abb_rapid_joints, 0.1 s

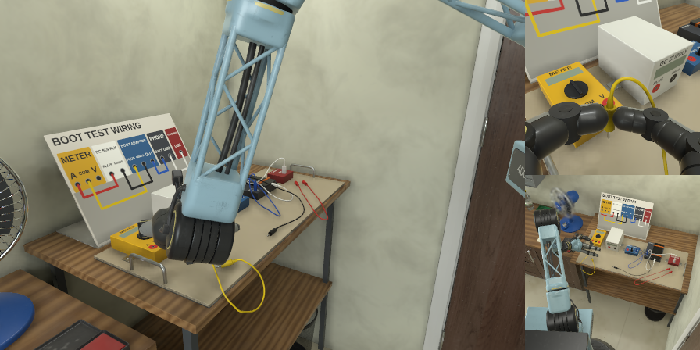R joints -14 59 4 105 -104 67 -107, 807 -24 111, 56 -75 -36, -80 -59 -1, 4, tips 0 -16 159, 30 126 156, 0 11 160, -30 125 157. Torso joints 595. Base. Camera 449 605 452, 24 -92 -32, -97 -26 0
MoveAbsJ [-14.2,58.5,3.7,105.2,-104.4,67.1,-107.0], vmax, fine, tool0;
g_MoveTo 3.5;
Set_thumb [0.0,-16.3,159.3];
Set_index [30.3,125.9,155.6];
Set_middle [0.0,10.5,160.4];
Set_ring [-30.3,125.2,156.5];
Set_torso [595.3];
Set_base [0.0,0.0,0.0];

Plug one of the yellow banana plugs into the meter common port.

MoveAbsJ [-16.2,61.1,-1.3,110.3,-121.4,71.5,-95.9], vmax, fine, tool0;
g_MoveTo 0.0;
Set_thumb [0.0,-0.3,148.8];
Set_index [30.3,126.0,155.4];
Set_middle [0.0,-12.2,145.4];
Set_ring [-30.3,125.4,156.8];
Set_base [-0.1,0.0,0.0];
